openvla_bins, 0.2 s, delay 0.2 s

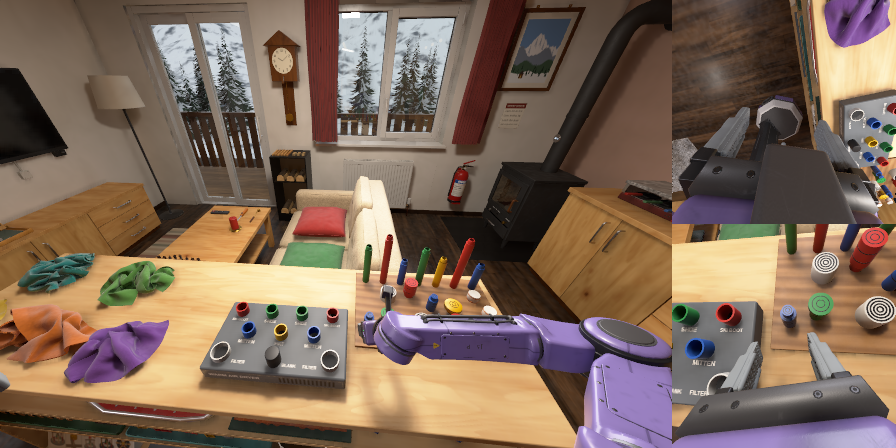R 105 290 627, -7 35 93, 99 -6 10, 64. L -534 260 298, 0 84 54, 48 -47 74, 94. Base. Camera 711, 0 -84 -54

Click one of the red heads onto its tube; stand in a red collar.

166 125 135 128 142 136 173 128 128 128 128 128 128 255 128 128 128
